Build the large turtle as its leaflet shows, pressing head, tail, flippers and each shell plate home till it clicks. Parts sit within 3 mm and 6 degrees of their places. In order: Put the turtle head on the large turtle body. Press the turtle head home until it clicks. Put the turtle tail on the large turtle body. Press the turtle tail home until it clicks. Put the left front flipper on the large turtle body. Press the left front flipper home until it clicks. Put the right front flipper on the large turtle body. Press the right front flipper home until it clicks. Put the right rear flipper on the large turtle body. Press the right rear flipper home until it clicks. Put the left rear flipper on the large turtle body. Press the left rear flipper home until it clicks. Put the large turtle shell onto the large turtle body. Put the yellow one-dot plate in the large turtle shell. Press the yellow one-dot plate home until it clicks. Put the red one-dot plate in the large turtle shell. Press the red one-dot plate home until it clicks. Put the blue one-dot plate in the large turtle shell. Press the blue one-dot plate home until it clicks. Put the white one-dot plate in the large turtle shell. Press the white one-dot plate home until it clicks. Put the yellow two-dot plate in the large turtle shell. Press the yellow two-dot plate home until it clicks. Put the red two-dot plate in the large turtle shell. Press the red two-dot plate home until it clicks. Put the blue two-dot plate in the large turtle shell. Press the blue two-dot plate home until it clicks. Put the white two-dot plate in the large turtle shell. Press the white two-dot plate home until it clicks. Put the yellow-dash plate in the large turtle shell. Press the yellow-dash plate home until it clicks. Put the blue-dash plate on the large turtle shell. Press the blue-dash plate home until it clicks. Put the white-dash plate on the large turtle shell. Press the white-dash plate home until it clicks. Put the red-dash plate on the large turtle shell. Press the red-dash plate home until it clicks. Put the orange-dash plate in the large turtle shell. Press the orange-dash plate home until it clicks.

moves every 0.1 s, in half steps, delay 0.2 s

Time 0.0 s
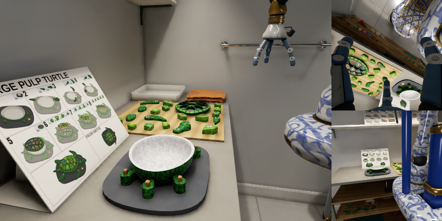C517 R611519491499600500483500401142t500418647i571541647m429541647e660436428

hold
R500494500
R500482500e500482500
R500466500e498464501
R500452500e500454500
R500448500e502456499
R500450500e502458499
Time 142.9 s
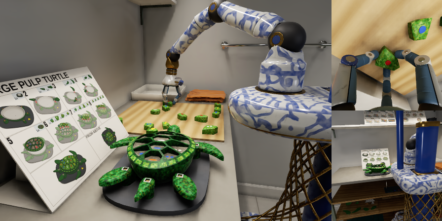C517 R503577548490599491401489491039t500472646i523513646m476514646e559467511

R499474496
R499452490500498500500
R497442472502488499500i493496498
R494446449504478499500
R489458421504466501500
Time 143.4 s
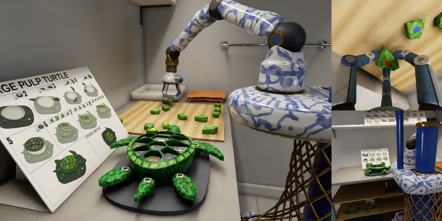C517 R503570547490599491401489490037t500473646i522513646m477513646e560460508

R486470397504458501500e502446461
R485480383504450499500e497452459
R483484375506444498500e490456455
R482486373506438498500
R483486371505434496500
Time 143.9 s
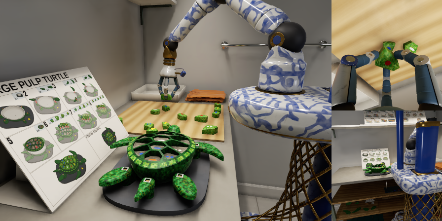C517 R500562523493599493411490455037t500473646i522513646m477513646e560446497

R484486373503432497500
R483486375503430497500
R482486373503428497500
R482488373503428495500
R483488375501426496500
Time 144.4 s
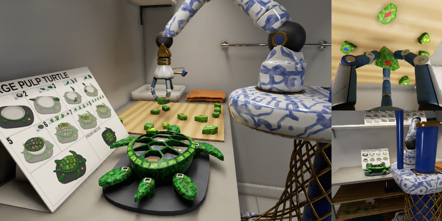C517 R496558490499600495453495412037t500473646i522513646m477513646e555439484

R483488375501426496500
R483486375501428496500
R482486373498428494500
R482488373498430494500
R482488373496432495500
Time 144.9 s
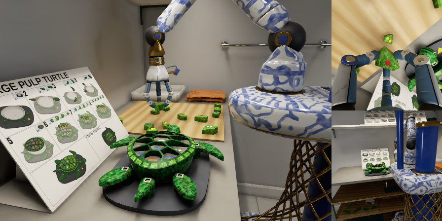C517 R492555457505600499517498401037t500473646i522513646m477513646e547439473

R482486373496436495500
R483486375496440495500
R482488373496442495500
R483488375496448495500
R483490383496454495500
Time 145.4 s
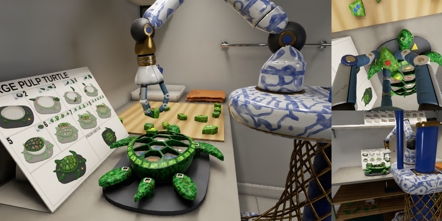C517 R489552427510600501565494425037t500473646i522513646m477513646e538443463

R487498395496464495500
R491512425497478497500
R495522458
R497518484
hold
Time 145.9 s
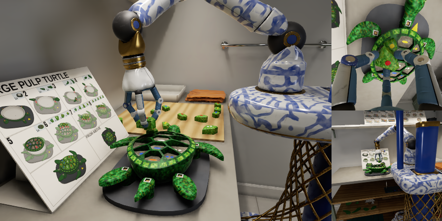C517 R485552398514599503588489454037t500473646i522513646m477513646e528454448

R500500500
hold
R501500502501500502500m508497497
R499502504499496504500
R500504506499494504500
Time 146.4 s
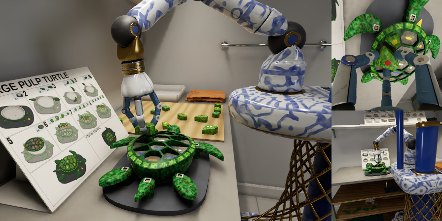C517 R485553397513599503588490453037t500473646i523513646m477513646e528455447

R499510504
R501516502
R502514499
R503506497
hold
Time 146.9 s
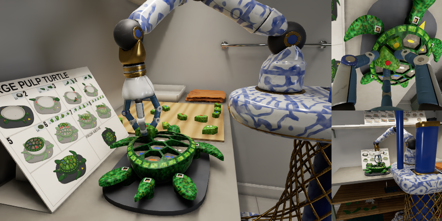C517 R485556397511599503589491456037t500473646i523513646m477513646e527455448

hold
R500500500
hold
Rt500504499i494497498m506497498
Rt500501499i498499499m502499499
Rt500499500i501500500m499500500
Rt500499500i501501500m499501500
Rt500498500i502501500m498501500
